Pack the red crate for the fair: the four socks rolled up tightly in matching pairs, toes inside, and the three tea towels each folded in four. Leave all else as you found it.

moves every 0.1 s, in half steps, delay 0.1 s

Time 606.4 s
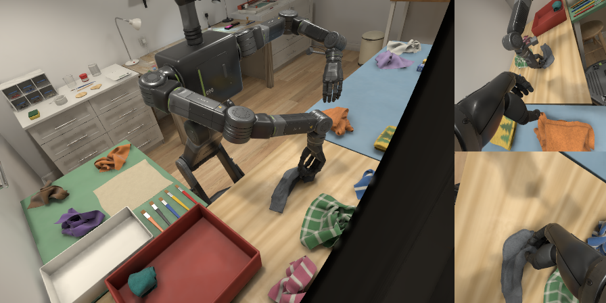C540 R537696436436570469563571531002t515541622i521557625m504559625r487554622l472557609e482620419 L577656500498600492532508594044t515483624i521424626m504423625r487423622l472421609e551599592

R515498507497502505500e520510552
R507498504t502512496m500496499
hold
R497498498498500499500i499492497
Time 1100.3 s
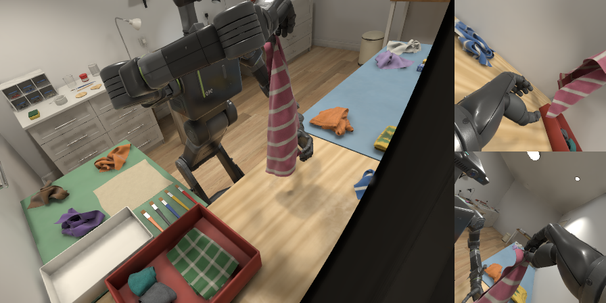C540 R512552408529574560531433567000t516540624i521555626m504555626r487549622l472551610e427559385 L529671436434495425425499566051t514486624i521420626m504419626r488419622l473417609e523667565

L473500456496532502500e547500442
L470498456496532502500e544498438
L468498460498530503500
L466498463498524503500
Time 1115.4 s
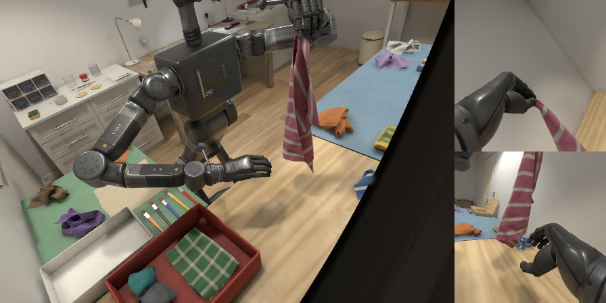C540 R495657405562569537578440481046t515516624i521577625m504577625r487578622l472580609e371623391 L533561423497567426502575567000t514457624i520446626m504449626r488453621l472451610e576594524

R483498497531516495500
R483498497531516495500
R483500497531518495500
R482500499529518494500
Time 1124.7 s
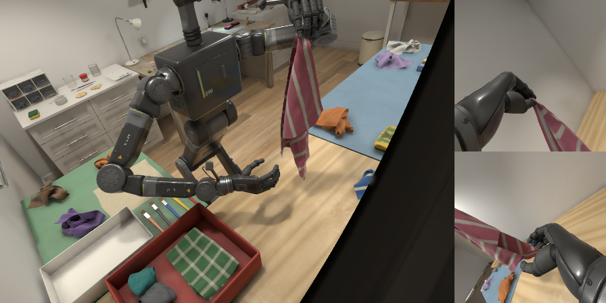C540 R504657407571497571571501429046t515516624i521577625m504577625r487578622l472580609e376642399 L533561423498567426502575567000t514457624i520446626m504449626r488453621l472451610e576594524

R537500527502476497500
R534498532501486498500
R529496534
R525494536
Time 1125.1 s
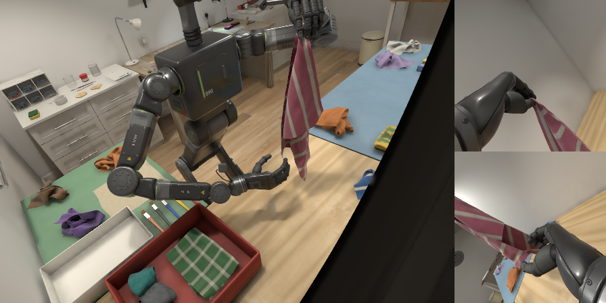C540 R511657413560495580580500440046t515516624i521577625m504577625r487578622l472580609e388641392 L533561423498567426502574567000t514457624i520446626m504449626r488453621l472451610e576594524

R522494534
R516496528
R511496521
R504496512
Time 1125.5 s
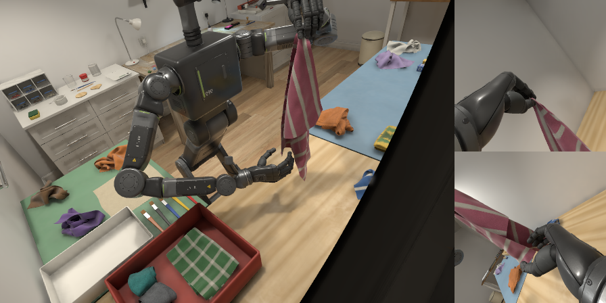C540 R516656419560495580580500440046t515516624i521577625m504577625r487578622l472580609e391644393 L533561424497567426502575567000t514457624i520446626m504449626r488453621l472451610e576594524

hold
hold
Rt500503500i500497500m500497500r500497500l500498500
Rt500506500m500498500l500497500
Rt500503500m500498500l500499500
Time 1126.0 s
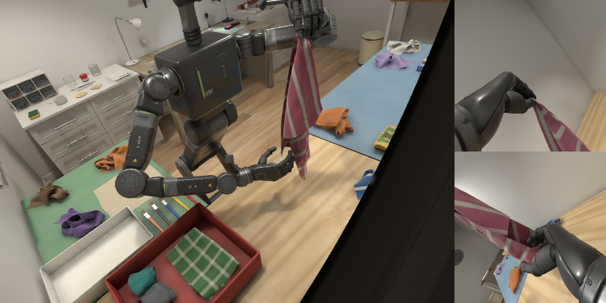C540 R516656420560495580580500440043t515518624i521576625m504576625r487577622l472579609e392645394 L533561423497567426502575567000t514457624i520446626m504449626r488453621l472451610e576594524

Rt500506499i500497499m500498499l500498500
Rt500501500i500497500m500497500r500497500l500498500
Rt500502500i500499500m500499500l500496500
Rt501507499i500496500m500498500
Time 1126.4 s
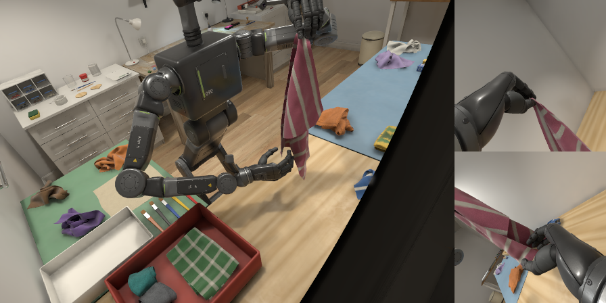C540 R516656420560495580580500440035t515522624i521572625m504573625r487574622l472576609e392645394 L533561423497567426502575567000t514457624i520446626m504449626r488453621l472451610e576594524

Rt501500500i500499500m500499500
Rt500505499i500496499m500498499r500496500l500496500
Rt499498501i500499500m500498500r500497500l500498500
Rt499500500m500500501r500497500l500497500
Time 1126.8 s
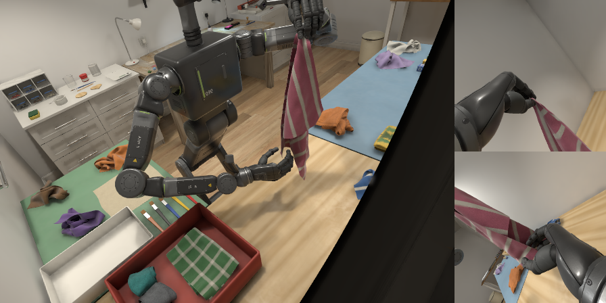C540 R516656420560495580580500440030t516526624i521569625m504572625r487571622l472572609e392645394 L533561423497567426502575567000t514457624i520446626m504449626r488453621l472451610e576594524

Rt500507499i500497500m500498500
Rt500500501i500499500m500497500
Rt501505499i500498499m500498499
Rt500498501i500500501m500499500r500497500l500497500
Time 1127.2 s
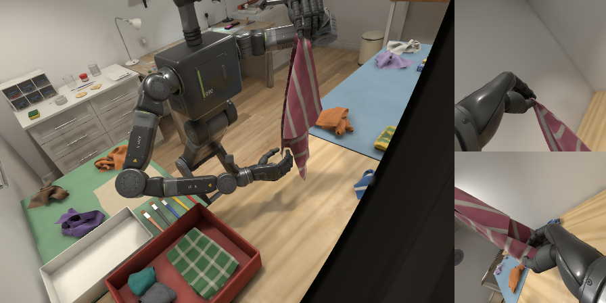C540 R516656420560495580580500440025t515528624i521567625m504569625r487569622l472571609e392645394 L533561423497567426502575567000t514457624i520446626m504449626r488453621l472451610e576594524

Ri500501500
Rt500505499i500498500m500499500
Rt500501500i500498500m500499500
Rt500502500i499500500m500500501 Li500515494
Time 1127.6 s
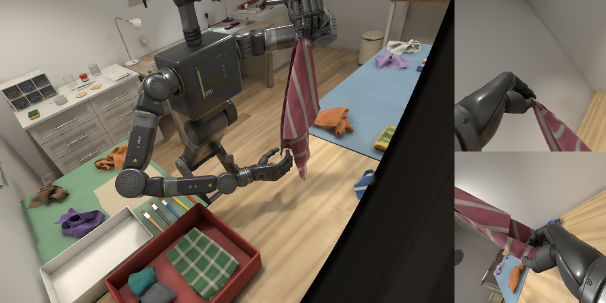C540 R516656420560495580580500440023t515530624i521567625m504569625r487566622l472568610e392645394 L533561424498567425502575567000t514457624i520446626m504449626r488453621l472451610e576594524

Rt501507498i500497499m500498499
Rt500501500i500497500m500496500r500497500l501497500
Rt500500501m500495500
Ri500498501
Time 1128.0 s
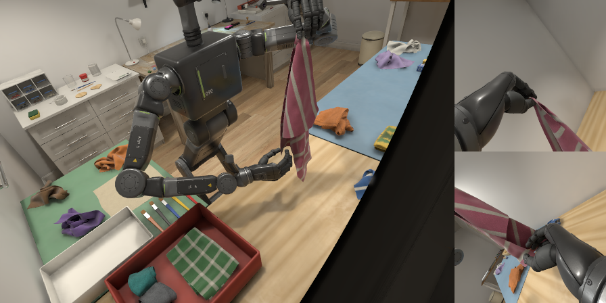C540 R516656420560495580580500440016t516534623i521564625m504566625r487565622l472567610e392645394 L533561423497567426502575567000t515457624i522447626m504449626r488453621l472451610e576594524

Rt500499500i500501500m500501500
Rt500508498i500496499m500498499r500495500l500496500
Rt500505500i500496500m500495500r500494500l500495500
Rt500503500m500496500r500494500l500494500
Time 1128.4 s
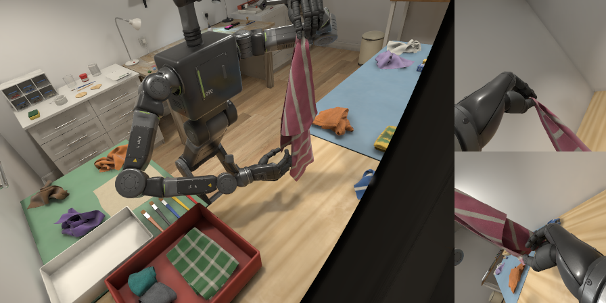C540 R516656420560495580580500440013t515535623i521562625m504564625r487561622l473563610e392645394 L533561423497567426502575567000t515457624i522447626m504449626r488453621l472451610e576594524

Rt500501501i500497501m500496501r500494500l500494500
Rt500503500i500496500m500495500r500494500l500494500
Ri500495500r500494499l500494500
Rt500504500i500494500m500494500
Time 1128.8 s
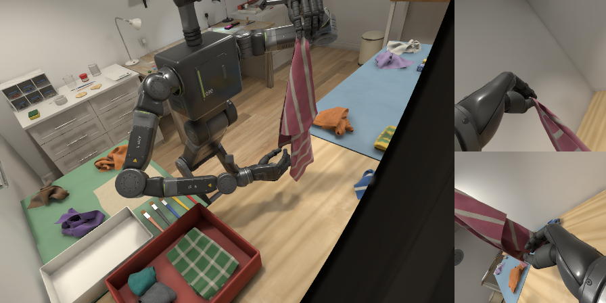C540 R516656420560495580580500440005t515538624i521557626m504558625r487553622l473556610e392645394 L533561423497567426502575567000t515457624i522447626m504449626r488453621l472451610e576594524

Rt500503500i500495500m500495500
Rt500503500i500496500m500495500
Rt500502499i500497499m500499499r500497500l500497500
Rt501510496i499493497m500497498r500496500l500496500
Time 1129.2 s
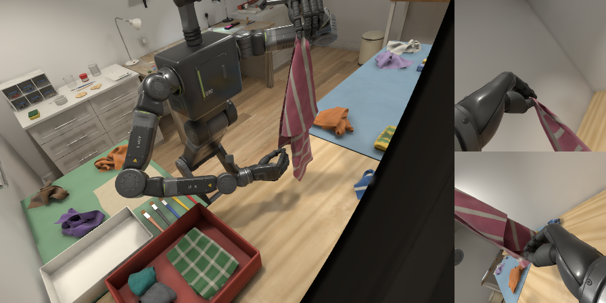C540 R516656420560495580580500440000t515541624i521552626m504552625r487551621l473553610e392645394 L533561423497567426502575567000t515457624i522447626m504449626r488453621l472451610e576594524

Rt502518494i499489496m500496498
Rt502519492i499488495m500495498
Rt501510497i499492497m500498500r500504500l500503500
Rt501500500i499497499m500501501
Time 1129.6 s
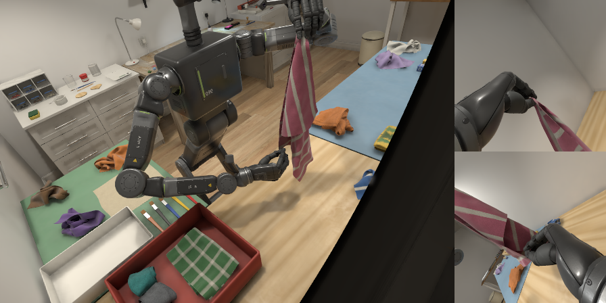C540 R516656420560495580580500440000t515545623i522551626m504550624r487547621l472549610e392645394 L533561423497567426502575567000t515457624i522447626m504449626r488453621l472451610e576594524

Ri499497499
Rt501501499i500497499
Rt500502499
hold
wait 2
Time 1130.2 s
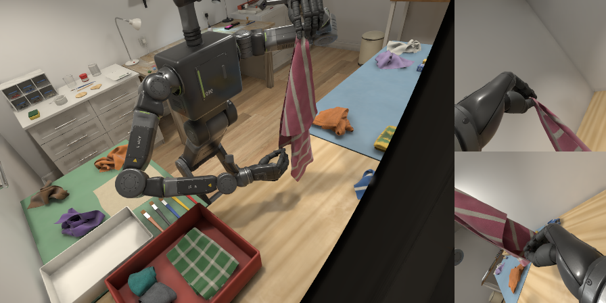C540 R516656420560495580580500440000t514542624i522552626m504551625r487551621l472552610e392645394 L533561423497567426502575567000t515457624i522447626m504449626r488453621l472451610e576594524

hold
hold
hold
hold
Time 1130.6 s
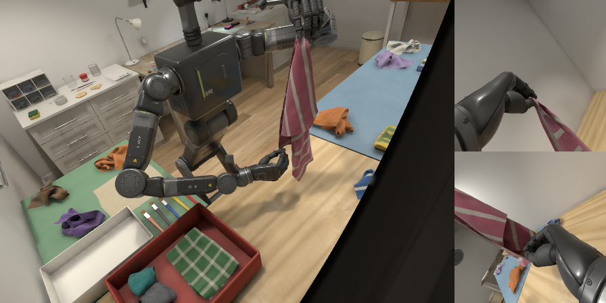C540 R516656420560495580580500440000t514542624i522552626m504551625r487551621l472552610e392645394 L533561423497567426502575567000t515457624i522447626m504449626r488453621l472451610e576594524

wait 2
R496500495t501501499i500498499l500501500
R491500488t500499500i500500499m500502500r500502500l500503500
R488500481t500492500i500508500m500509500r500509500l500509500
R485498479t500496501i500505500m500505500r500505500l500505500
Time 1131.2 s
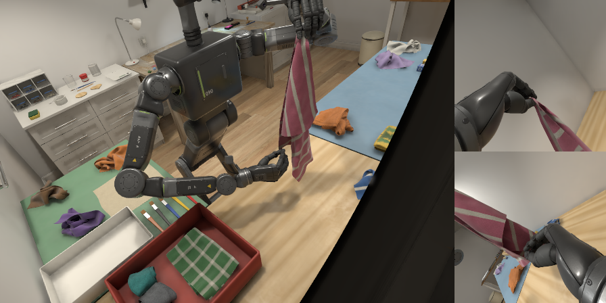C540 R515656419560495580580500440000t515542623i522552626m504551625r487551621l472553610e391644393 L533561424497567426502575567000t515457624i522447626m504449626r488453621l472451610e576594524

R480498479t500491500i500509500m500508500r500508500l500505499
R477500479t501497501i499503500m500503500r500503500l500503500
R476502478t501492500i499507500m500508500r500508500l500507500
R475500480t501497500i499502500m500503500r500503500l500505500
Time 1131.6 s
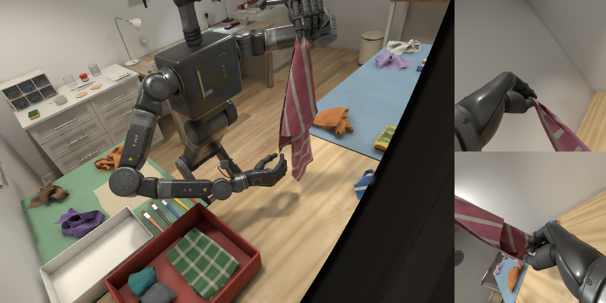C540 R511656414560495580580500440011t514534624i522560625m504560625r487560621l472560609e388641392 L533561423497567426502575567000t515457624i522447626m504449626r488453621l472451610e576594524

R475500483t500493500i500507500m500507500r500507500l500508500
R479498485t500498500i500502500m500502500r500502500l500503500
R483498490t500493500i500507500m500507500r500507500l500507500
R486498492t500498500i500502500m500502500r500502500l500502500
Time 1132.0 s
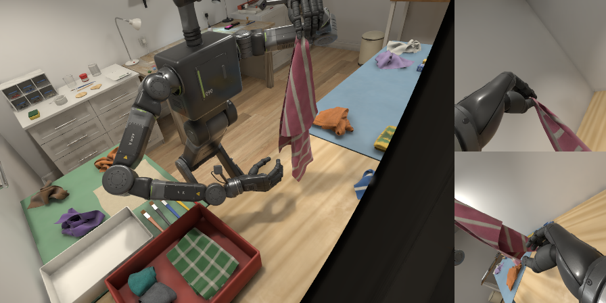C540 R506657410560495580580500440022t515528624i521565625m504566625r487566621l472568609e384638392 L533561423497567426502575567000t515457624i522447626m504449626r488453621l472451610e576594524

R490500497t500493500i500507500m500507500r500507500l500507500
R494500499t500498500i500502500m500502500r500502500l500502500
Rt500493500i500507500m500507500r500507500l500507500
Rt500490500i500509500m500509500r500509500l500509500
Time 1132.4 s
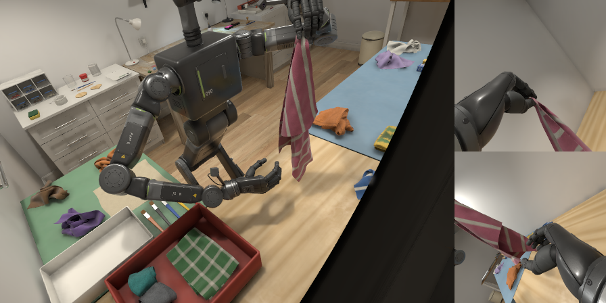C540 R504657409560495580580500440033t515523624i521571625m504571625r487572621l472574609e383637392 L533561423497567426502575567000t515457624i522447626m504449626r488453621l472451610e576594524

hold
hold
Ri500502500
hold
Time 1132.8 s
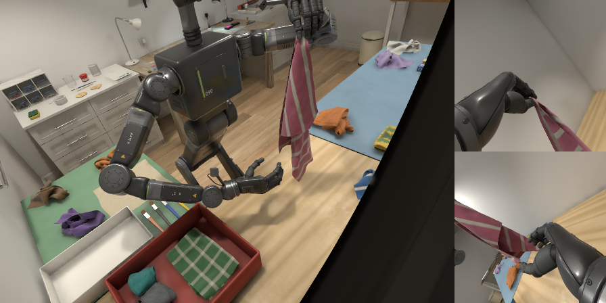C540 R504657408560495580580500440051t515514624i521579625m503580625r487580621l472582609e383637392 L533561423497567426502575567000t515457624i522447626m504449626r488453621l472451610e576594524

hold
hold
hold
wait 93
R501498510500502500500t500502500i500498500m501498500r501498500l500499500
